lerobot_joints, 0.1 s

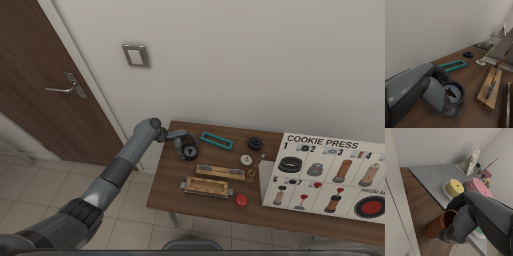R joints 64 114 -123 77 -99 25 -99, 261 -760 125, -1 2 -100, 11 -99 -2, 46, tips 17 11 124, 26 73 124, 6 75 124, -13 40 63. L joints 19 14 -22 78 69 -65 -15, 516 8 22, -43 -51 -74, -76 65 -1, 63, tips 18 -1 124, 27 -80 125, 6 -83 125, -13 -40 62. Torso joints 800. Base. Head 0 53. Camera 125 -1 697, 61 0 -79, 0 -100 0
{"right_j1.pos": 63.8, "right_j2.pos": 113.6, "right_j3.pos": -123.0, "right_j4.pos": 77.2, "right_j5.pos": -98.9, "right_j6.pos": 24.7, "right_j7.pos": -99.5, "right_grip.pos": 48, "right_thumb_x.pos": 16.6, "right_thumb_y.pos": 11.0, "right_thumb_z.pos": 123.5, "right_index_x.pos": 25.9, "right_index_y.pos": 72.7, "right_index_z.pos": 124.3, "right_middle_x.pos": 5.6, "right_middle_y.pos": 75.1, "right_middle_z.pos": 124.4, "right_ring_x.pos": -13.2, "right_ring_y.pos": 40.3, "right_ring_z.pos": 62.7, "left_j1.pos": 18.6, "left_j2.pos": 13.6, "left_j3.pos": -22.0, "left_j4.pos": 77.6, "left_j5.pos": 69.3, "left_j6.pos": -64.7, "left_j7.pos": -15.0, "left_grip.pos": 66, "left_thumb_x.pos": 17.5, "left_thumb_y.pos": -1.3, "left_thumb_z.pos": 124.2, "left_index_x.pos": 26.5, "left_index_y.pos": -79.5, "left_index_z.pos": 124.8, "left_middle_x.pos": 5.6, "left_middle_y.pos": -82.8, "left_middle_z.pos": 124.6, "left_ring_x.pos": -13.2, "left_ring_y.pos": -40.2, "left_ring_z.pos": 62.0, "t1.pos": 800.3, "forward.pos": 0.0, "left.pos": 0.0, "turn_left.pos": 0.0, "pan.pos": 0.0, "tilt.pos": 52.6}

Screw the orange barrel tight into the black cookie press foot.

{"right_j1.pos": 65.6, "right_j2.pos": 116.9, "right_j3.pos": -119.3, "right_j4.pos": 76.8, "right_j5.pos": -94.6, "right_j6.pos": 28.7, "right_j7.pos": -108.5, "right_grip.pos": 33, "right_thumb_x.pos": 18.6, "right_thumb_y.pos": 33.7, "right_thumb_z.pos": 120.5, "right_index_x.pos": 24.9, "right_index_y.pos": 60.2, "right_index_z.pos": 121.7, "right_middle_x.pos": 5.6, "right_middle_y.pos": 63.3, "right_middle_z.pos": 121.4, "right_ring_x.pos": -13.2, "right_ring_y.pos": 40.3, "right_ring_z.pos": 59.7, "left_j1.pos": 18.7, "left_j2.pos": 13.6, "left_j3.pos": -21.9, "left_j4.pos": 77.1, "left_j5.pos": 69.4, "left_j6.pos": -64.6, "left_j7.pos": -15.2, "left_grip.pos": 51, "left_thumb_x.pos": 17.4, "left_thumb_y.pos": -22.3, "left_thumb_z.pos": 124.0, "left_index_x.pos": 25.5, "left_index_y.pos": -68.8, "left_index_z.pos": 123.7, "left_middle_x.pos": 5.6, "left_middle_y.pos": -72.1, "left_middle_z.pos": 122.8, "left_ring_x.pos": -13.2, "left_ring_y.pos": -40.2, "left_ring_z.pos": 59.5, "t1.pos": 800.2, "forward.pos": 0.0, "left.pos": 0.0, "turn_left.pos": 0.0, "pan.pos": 0.0, "tilt.pos": 52.6}
